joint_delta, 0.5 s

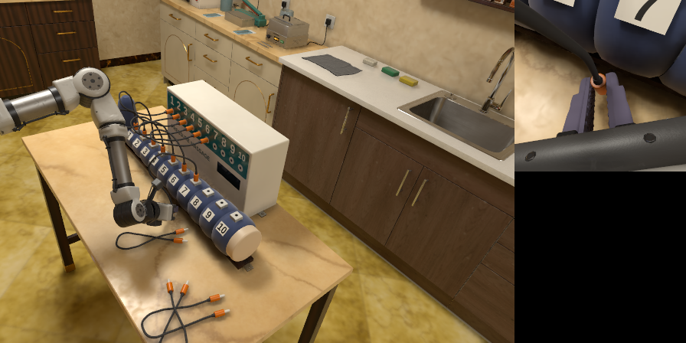R joints -8 102 129 115 -44 -92 21, 730 -172 840, 76 33 -56, 52 -82 22, 14. Torso joints 671. Base. Camera 281 -960 1687, 58 56 -59, 75 -64 13

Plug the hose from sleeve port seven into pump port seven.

R407512356580475456284486 T502 B500500500
